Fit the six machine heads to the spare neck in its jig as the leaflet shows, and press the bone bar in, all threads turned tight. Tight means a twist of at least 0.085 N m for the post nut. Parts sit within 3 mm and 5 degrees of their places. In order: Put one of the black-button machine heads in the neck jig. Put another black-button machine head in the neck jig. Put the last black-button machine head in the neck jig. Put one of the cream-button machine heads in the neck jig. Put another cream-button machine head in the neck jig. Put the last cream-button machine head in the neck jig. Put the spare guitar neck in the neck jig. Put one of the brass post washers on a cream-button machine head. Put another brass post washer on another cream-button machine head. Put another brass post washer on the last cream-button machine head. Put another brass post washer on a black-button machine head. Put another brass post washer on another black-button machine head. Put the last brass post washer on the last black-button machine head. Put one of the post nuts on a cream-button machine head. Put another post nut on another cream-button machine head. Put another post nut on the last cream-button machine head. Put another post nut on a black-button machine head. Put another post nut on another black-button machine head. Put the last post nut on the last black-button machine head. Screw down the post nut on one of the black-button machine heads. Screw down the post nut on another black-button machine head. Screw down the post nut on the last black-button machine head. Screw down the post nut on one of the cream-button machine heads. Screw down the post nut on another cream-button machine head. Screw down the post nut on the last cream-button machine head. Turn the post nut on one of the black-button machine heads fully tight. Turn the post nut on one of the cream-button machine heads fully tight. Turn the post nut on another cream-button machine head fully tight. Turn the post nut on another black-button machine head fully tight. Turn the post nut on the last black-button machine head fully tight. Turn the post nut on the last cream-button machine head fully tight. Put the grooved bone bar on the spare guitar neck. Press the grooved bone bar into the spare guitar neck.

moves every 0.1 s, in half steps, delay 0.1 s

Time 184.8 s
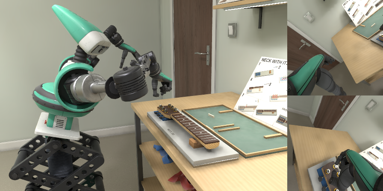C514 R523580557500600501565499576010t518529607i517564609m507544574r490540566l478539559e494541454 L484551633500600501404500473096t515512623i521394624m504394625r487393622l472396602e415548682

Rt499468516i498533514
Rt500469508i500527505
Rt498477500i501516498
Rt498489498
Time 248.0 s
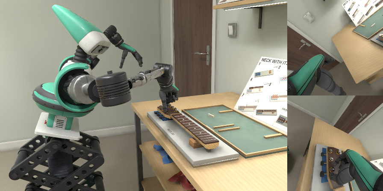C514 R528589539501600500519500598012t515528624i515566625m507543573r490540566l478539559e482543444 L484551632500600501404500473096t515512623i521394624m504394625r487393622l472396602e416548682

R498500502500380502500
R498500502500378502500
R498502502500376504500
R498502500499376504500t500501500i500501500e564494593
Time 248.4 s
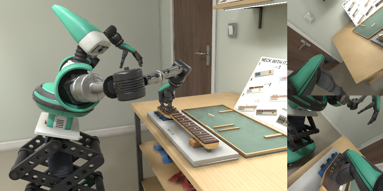C514 R528590539502600501434501575012t515528624i515566625m507543574r490540566l478539560e498542459 L484551632500600501404500473096t515512623i521394624m504394625r487393622l472396602e416548682

R496502500498390502500t500505500i500497500
R498500500498410502500
R498502500498442502500t500505500
Rt500504500i500497500e509494521
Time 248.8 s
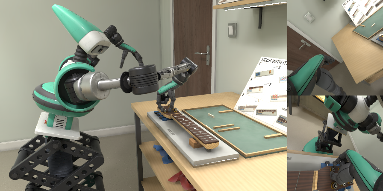C514 R527590539500600501401500514006t515532624i515563625m507543574r490540566l478539560e506542473 L484551633500600501404500473096t515512623i521394624m504394625r487393622l472396602e415548682

R500500500498494500500t500504500i500497500
Rt500504500i500497500
Rt500499500i500496500
R498500500500508500500t500504499i500497499
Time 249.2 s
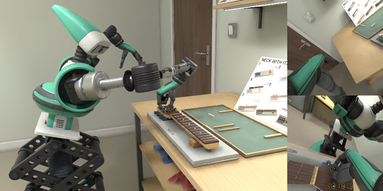C514 R527590539500600501400500508003t515534625i515561625m507543574r490540566l478539560e506541474 L484551633500600501404500473096t515512623i521394624m504394625r487393622l472396602e416548682

R498500500500534500500t501510497i501492498m500500498r500500498l501500498
R500500500500564500500t502516495i502488496m500500497r500500497
R500500500500594500500i502488496m500500497l501500497e463504432
R500500500500612500500t502516495i502487496m500500497r500500497
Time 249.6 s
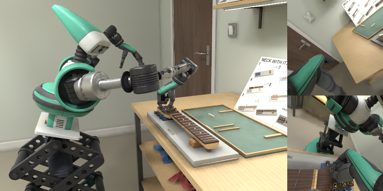C514 R527590539500600500404500530001t515535624i516560625m507543572r490540565l479539558e504542469 L484551633500600501404500473096t515512623i521394624m504394625r487393622l472396602e416548682

R500500500502620500500m500500497r500500497l501500498e436504411
R500500500502622500500m500500497l500500498
R500500500502622500500t502515495m500500497r500500497l500500498
R502500502502618500500
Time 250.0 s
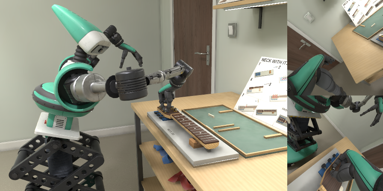C514 R527590539500600500464500593001t515535625i516559625m507543568r491540561l479539555e489543449 L484551632500600501404500473096t515512623i521394624m504394625r487393622l472396602e415548682

R502500502502612500500m500500497r500500497l500501498
R500500502500606500500e460502467
R500500502500602500500m500500497r499501498l500501498
R500500502500602498500
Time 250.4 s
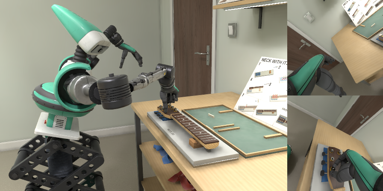C514 R528590539500600500530500595001t515535625i516559625m507544565r491540558l479540553e481545443 L484551632500600501404500473096t515512623i521394624m504394625r487393622l472396602e415548682

R502500500500604498500e507484509
R502500500500608500500m500501499r500501499l500501499
R504500500500612500500e548452548
R502500500498616500500
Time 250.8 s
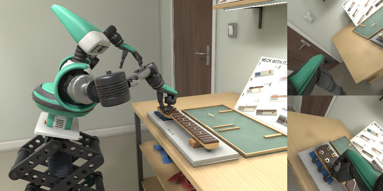C514 R527590539499600502590500544002t514535625i516559625m507544563r490541557l478541551e485540446 L484551632500600501404500473096t515512623i521394624m504394625r487393622l472396602e416548682

R502500500498620500500t504516495i502489496r500502499
R502500500496624500500e575438614
R504500500496624500500
R502500498496624500500e549450619
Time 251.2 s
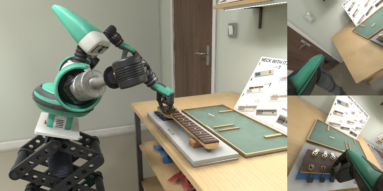C514 R527590539500600503593501464002t514535625i516559625m507545563r490543556l478542551e498529466 L484551632500600501404500473096t515512623i521394624m504394625r487393622l472396602e416548682

R500500498496618500500e528444609
R502500498496602500500e512444593
R502500498496578502500t503511497i501493497e501456568
R502498498496546502500t501502499i500498499
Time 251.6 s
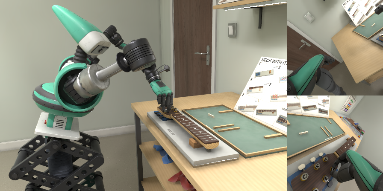C514 R527590539501600502551501414002t513535624i516559625m507545563r490543556l478542551e501521480 L484551633500600501404500473096t515512623i521394624m504394625r487393622l472396602e416548682

R502500498496520502500t500499500i500501500
R502498498t501498500i500501500
R500498498500494502500i500502500
R500498498500466500500t502498500i500503500
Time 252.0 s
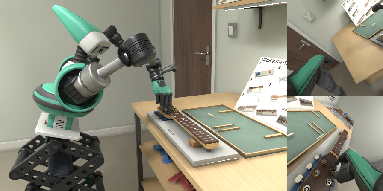C514 R528590539500600501532501405005t511532625i516560625m507545563r490543556l478542551e501518485 L484551633500600501404500473096t515512623i521394624m504394625r487393622l472396602e416548682

R500498500500436500500t502495499i499506500m500500502r500499502l500499501e484492466
R500496500500406500500t502495499i499504500m500497504r500497503l500499503
R500496500500388500500t502497500m499499507r500498506l500499503
R498496500500380500500i500501500m499500504r500499504l501498506e466548387
